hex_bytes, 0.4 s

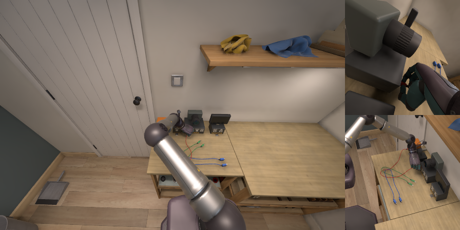R 128 772 599, 2 99 13, 99 0 -14, 0, tips 15 37 105, 19 56 107, 7 45 63, -10 43 56, -22 42 51. Base. Camera 801, 0 68 73, 100 0 0

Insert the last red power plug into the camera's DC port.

82A7F47FA7F680F82EFFF8008008008008008008008008008008008008008008007FC7FF800
